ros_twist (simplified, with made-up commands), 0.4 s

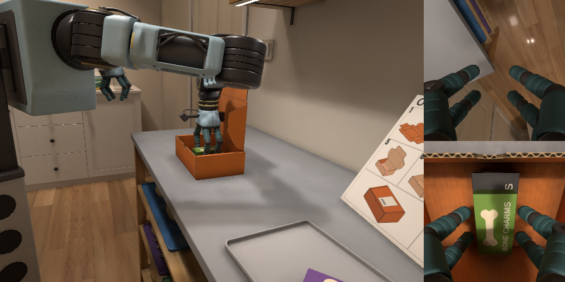R 430 -194 47, 0 0 -100, 44 90 0, 55, tips 18 -36 131, 19 36 131, -19 36 131, -19 -35 131. L 390 270 171, 14 0 -99, -57 82 -8, 34, tips 18 25 131, 19 -25 131, -19 -26 131, -19 25 131. Base. Camera -215 -790 335, 72 64 -28, 67 -74 3

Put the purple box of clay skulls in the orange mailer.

right_twist: {linear: {x: -0.001, y: 0.001, z: 0.123}, angular: {x: 0.00, y: 0.00, z: 0.00}}
right_gripper: {position: 0.055}
right_thumb: {thumb_x: 0.000, thumb_y: 0.000, thumb_z: 0.000}
right_index: {index_x: 0.000, index_y: 0.000, index_z: 0.000}
right_middle: {middle_x: 0.000, middle_y: 0.000, middle_z: 0.000}
right_ring: {ring_x: 0.000, ring_y: 0.000, ring_z: 0.000}
left_twist: {linear: {x: 0.000, y: 0.000, z: 0.000}, angular: {x: 0.00, y: 0.00, z: 0.00}}
left_gripper: {position: 0.035}
left_thumb: {thumb_x: 0.000, thumb_y: 0.000, thumb_z: 0.000}
left_index: {index_x: 0.000, index_y: 0.000, index_z: 0.000}
left_middle: {middle_x: 0.000, middle_y: 0.000, middle_z: 0.000}
left_ring: {ring_x: 0.000, ring_y: 0.000, ring_z: 0.000}
cmd_vel: {linear: {x: 0.000, y: 0.000}, angular: {z: 0.000}}
